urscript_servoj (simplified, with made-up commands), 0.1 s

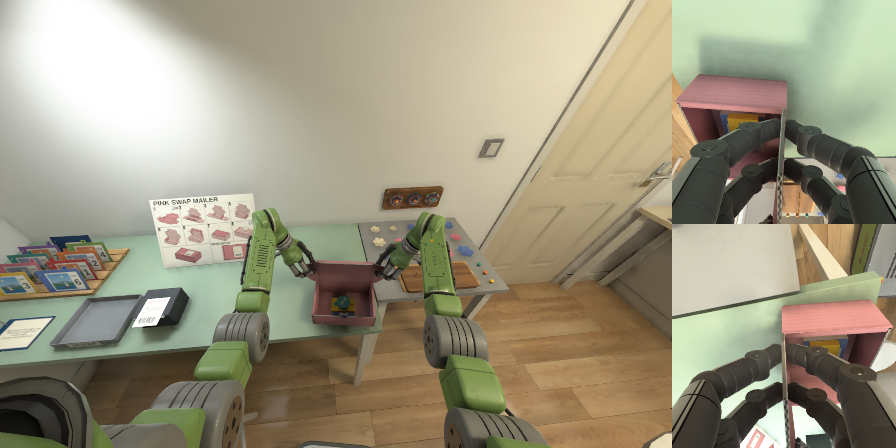R joints 4 23 40 41 160 130 -43, 623 -125 143, 1 44 -90, -100 3 0, 0, tips 18 -6 146, 18 7 146, -18 8 146, -18 -5 147. L joints 5 27 23 59 155 138 -44, 617 135 142, 3 -44 -90, 100 8 -1, 0, tips 18 5 146, 18 -8 147, -18 -8 146, -18 5 146. Torso joints 747. Base. Camera 121 6 802, 75 5 -66, 6 -100 0
right: servoj([0.0698, 0.4028, 0.6945, 0.7144, 2.7889, 2.2654, -0.7457])
right: rq_move(255)
right: set_thumb([0.018, -0.006, 0.146])
right: set_index([0.018, 0.007, 0.146])
right: set_middle([-0.018, 0.008, 0.146])
right: set_ring([-0.018, -0.005, 0.147])
left: servoj([0.0891, 0.4695, 0.4076, 1.0321, 2.7005, 2.4098, -0.7731])
left: rq_move(255)
left: set_thumb([0.018, 0.005, 0.146])
left: set_index([0.018, -0.008, 0.147])
left: set_middle([-0.018, -0.008, 0.146])
left: set_ring([-0.018, 0.005, 0.146])
set_torso([0.747])
set_base([0.000, 0.000, 0.0000])

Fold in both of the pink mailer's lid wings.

right: servoj([0.0671, 0.2860, 0.7380, 0.8500, 2.8054, 2.2305, -0.5442])
right: set_thumb([0.018, 0.010, 0.137])
right: set_index([0.018, -0.016, 0.132])
right: set_middle([-0.018, -0.015, 0.133])
right: set_ring([-0.018, 0.018, 0.133])
left: servoj([0.0852, 0.3764, 0.4254, 1.1655, 2.7235, 2.3647, -0.5641])
left: set_thumb([0.018, -0.012, 0.137])
left: set_index([0.018, 0.017, 0.133])
left: set_middle([-0.018, 0.015, 0.133])
left: set_ring([-0.018, -0.018, 0.133])
